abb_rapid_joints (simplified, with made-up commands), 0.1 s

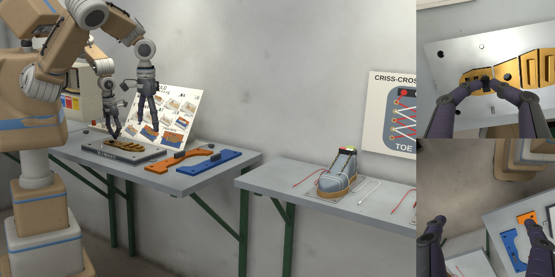R joints -19 145 28 120 -56 39 66, 328 -344 255, 0 0 -100, 0 100 0, 126, tips 0 -74 146, 0 74 147. L joints 108 24 -117 115 -67 -1 -74, 367 205 75, 11 3 -99, 29 -96 0, 9, tips 0 13 144, 0 -12 144. Torso joints 528. Base. Camera -139 -1639 593, 45 85 -28, 88 -47 0
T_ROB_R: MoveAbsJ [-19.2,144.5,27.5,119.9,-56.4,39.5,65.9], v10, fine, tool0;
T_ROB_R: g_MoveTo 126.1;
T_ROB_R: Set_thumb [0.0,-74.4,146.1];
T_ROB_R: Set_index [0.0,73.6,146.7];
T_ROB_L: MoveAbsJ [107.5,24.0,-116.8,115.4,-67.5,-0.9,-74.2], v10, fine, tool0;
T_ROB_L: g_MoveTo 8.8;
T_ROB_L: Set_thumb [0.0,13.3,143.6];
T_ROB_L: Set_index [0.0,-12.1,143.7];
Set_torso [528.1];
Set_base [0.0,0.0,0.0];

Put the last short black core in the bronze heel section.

T_ROB_L: MoveAbsJ [107.8,20.3,-118.0,124.9,-70.7,-14.0,-61.3], v400, fine, tool0;
T_ROB_L: g_MoveTo 0.0;
T_ROB_L: Set_thumb [0.0,-5.8,133.9];
T_ROB_L: Set_index [0.0,17.0,127.7];
Set_base [-0.1,0.0,0.0];
